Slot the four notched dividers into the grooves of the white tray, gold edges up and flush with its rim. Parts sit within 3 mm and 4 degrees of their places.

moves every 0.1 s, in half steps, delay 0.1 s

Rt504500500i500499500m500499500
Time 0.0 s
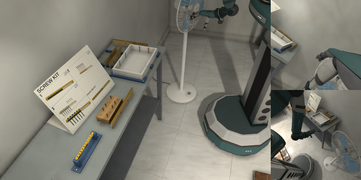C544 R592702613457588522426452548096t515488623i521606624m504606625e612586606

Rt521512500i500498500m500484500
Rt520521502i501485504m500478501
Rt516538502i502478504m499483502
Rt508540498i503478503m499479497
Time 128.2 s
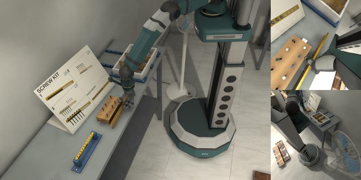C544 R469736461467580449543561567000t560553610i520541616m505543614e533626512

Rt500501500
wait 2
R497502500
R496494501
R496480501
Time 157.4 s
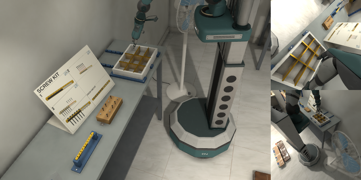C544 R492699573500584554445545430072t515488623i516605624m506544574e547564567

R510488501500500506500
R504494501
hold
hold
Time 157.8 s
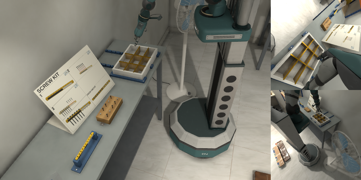C544 R494696573496584554442542430072t515488623i516605624m506544574e551561567

hold
hold
hold
hold
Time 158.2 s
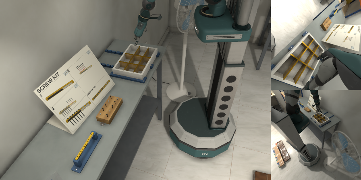C544 R494696573496584554442542430072t515488623i516605624m506544574e551561567

hold
hold
hold
hold
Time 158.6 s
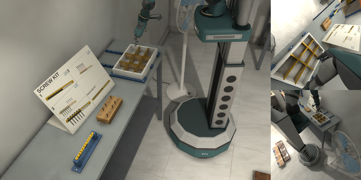C544 R494696573496584554442542430072t515488623i516605624m506544574e551561567

done
